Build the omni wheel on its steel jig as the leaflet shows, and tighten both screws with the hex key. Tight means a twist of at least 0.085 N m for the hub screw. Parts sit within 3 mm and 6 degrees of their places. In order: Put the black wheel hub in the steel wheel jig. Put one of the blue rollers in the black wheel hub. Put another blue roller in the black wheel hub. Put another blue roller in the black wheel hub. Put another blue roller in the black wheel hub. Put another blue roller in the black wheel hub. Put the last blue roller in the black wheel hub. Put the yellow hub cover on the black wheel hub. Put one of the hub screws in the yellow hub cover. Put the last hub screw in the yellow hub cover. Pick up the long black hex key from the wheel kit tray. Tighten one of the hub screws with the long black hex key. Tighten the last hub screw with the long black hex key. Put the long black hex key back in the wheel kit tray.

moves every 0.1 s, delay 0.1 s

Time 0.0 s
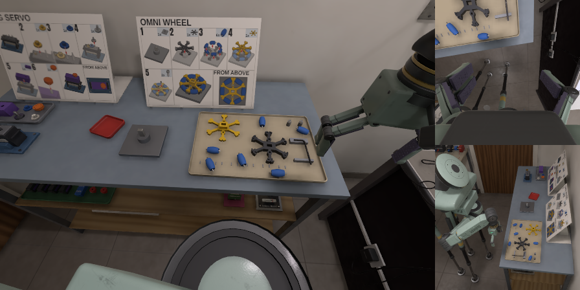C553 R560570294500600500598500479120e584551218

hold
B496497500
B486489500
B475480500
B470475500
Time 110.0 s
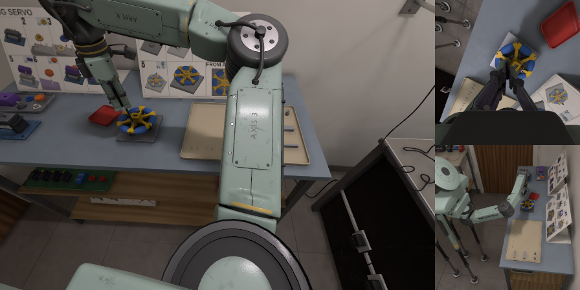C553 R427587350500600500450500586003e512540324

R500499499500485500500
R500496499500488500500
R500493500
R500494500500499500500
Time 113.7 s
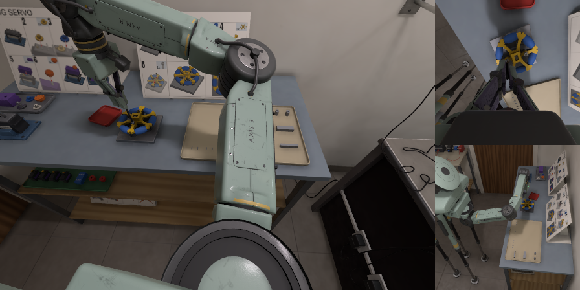C553 R427586351500600500541500591003e510551328

R500504500500503500500
R500503500500506500500
R501502501500526500500
R501501502500547500500
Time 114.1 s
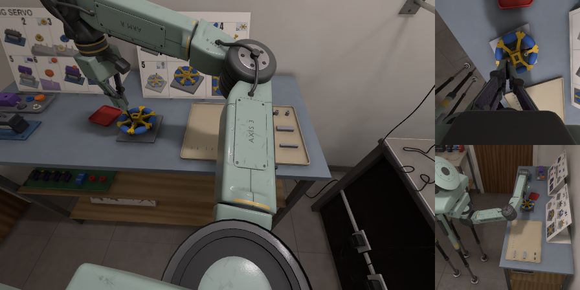C553 R427588351500600500548500588003e510551328

R502500502500559500500
R502500501500560500500
R503500501500561500500
R503500500500562500500
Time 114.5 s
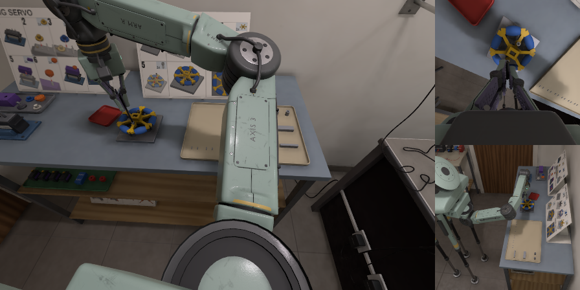C553 R427588352500600500597500524003e512546326

R503500500500561500500e504482492
R503500499500561500500
R503500498500561500500e503492496
R502500498500560500500e502498499
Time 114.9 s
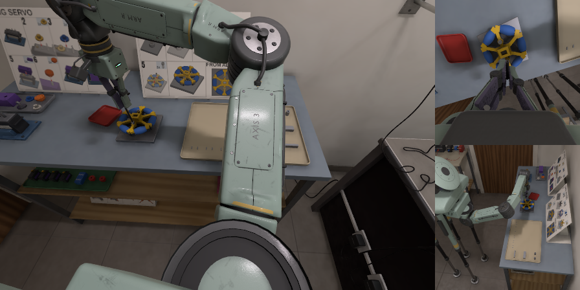C553 R429588352499600500580500439003e514540323

R501500498500561500500e501503501
R501500498500561499500e500501500
R500500497500561500500e500500500
R500500497500560500500e501500500
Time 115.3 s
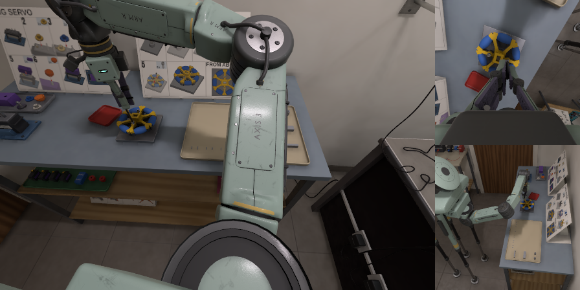C553 R429588350500600500495500400003e514540323

R499500497500562500500e500497499
R499500498500562500500e499501501
R498500498500561500500
R498500499500559500500e498502501
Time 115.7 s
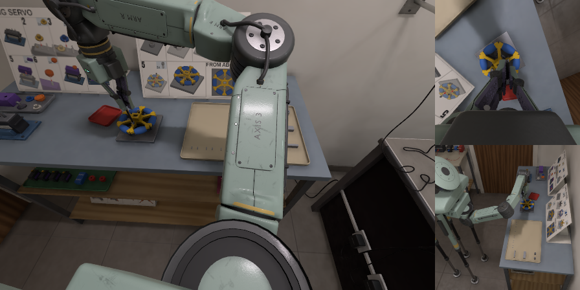C553 R429588350500600500427500432003e514540323

R498500499500546500500e498504502
R499500500500531500500
R499500500500522500500
R499500500500520500500
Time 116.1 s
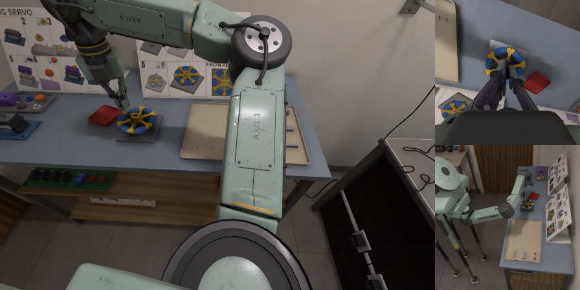C553 R428588349500600500401500485003e513540323

R499500500501520500500e499501501
R499500500501521500500e499508504
R499500500500520500500
R499500501500520500500
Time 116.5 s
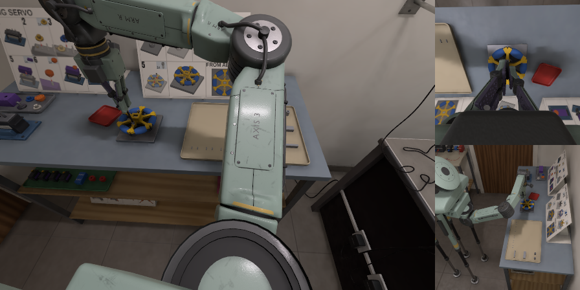C553 R428588349500600500401500514003e513541324

R499500501500520500500
R499500500500520500500
R499500500500520500500
R499500500500523500500e499505502
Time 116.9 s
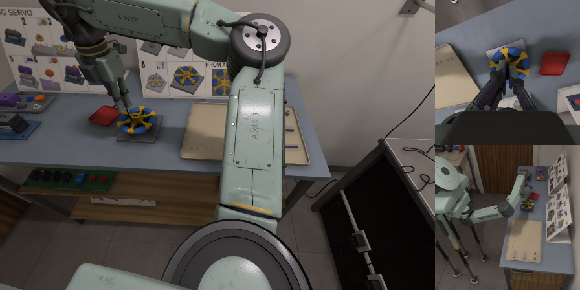C553 R427588349500600500409500542003e513539323

R499500501500537500500e498507503
R499500502500547500500
R499500501500535500500
R500500501500515499500
